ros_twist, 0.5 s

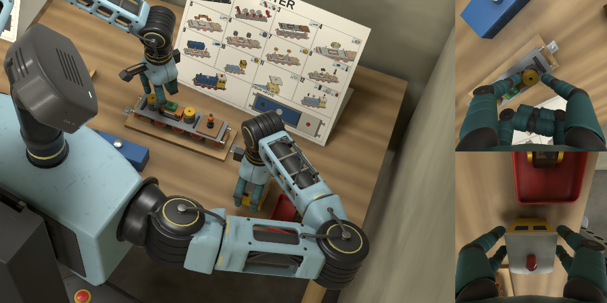R 381 -238 39, 0 0 -100, -99 -16 0, 78, tips 18 -47 131, 19 47 131, -19 47 131, -19 -47 131. L 448 53 93, 0 0 -100, 47 88 0, 29, tips 19 23 131, 19 -22 131, -19 19 81, -19 -12 104. Base. Camera -388 -540 1459, 48 24 -84, 52 -85 6

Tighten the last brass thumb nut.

right_twist: {linear: {x: 0.000, y: 0.000, z: 0.000}, angular: {x: 0.00, y: 0.00, z: 0.00}}
right_gripper: {position: 0.079}
right_thumb: {thumb_x: 0.000, thumb_y: 0.000, thumb_z: 0.000}
right_index: {index_x: 0.000, index_y: 0.000, index_z: 0.000}
right_middle: {middle_x: 0.000, middle_y: 0.000, middle_z: 0.000}
right_ring: {ring_x: 0.000, ring_y: 0.000, ring_z: 0.000}
left_twist: {linear: {x: 0.000, y: 0.000, z: 0.000}, angular: {x: 0.00, y: 0.00, z: 0.00}}
left_gripper: {position: 0.006}
left_thumb: {thumb_x: -0.001, thumb_y: -0.020, thumb_z: 0.001}
left_index: {index_x: 0.000, index_y: 0.036, index_z: -0.006}
left_middle: {middle_x: 0.000, middle_y: 0.000, middle_z: 0.000}
left_ring: {ring_x: 0.000, ring_y: 0.000, ring_z: 0.000}
cmd_vel: {linear: {x: 0.000, y: 0.000}, angular: {z: 0.000}}
